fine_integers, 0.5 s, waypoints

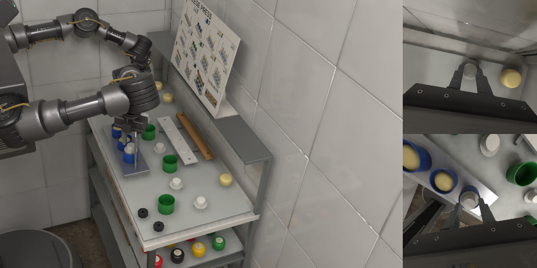R 468 -172 108, 0 0 -100, 71 -70 0, 39. L 669 285 51, 3 37 -93, 100 -8 0, 29. Base. Camera -50 -1458 1219, 43 67 -60, 88 -47 9
46791,-17181,10772,-28946,-12168,13,3867,66853,28517,5084,-20981,-19352,-4097,2870,0,0,0

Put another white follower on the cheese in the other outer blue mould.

51290,-19285,14233,-28951,-12168,-26,3867,64777,23493,14312,-23777,-16399,-4573,2519,-1,0,-3
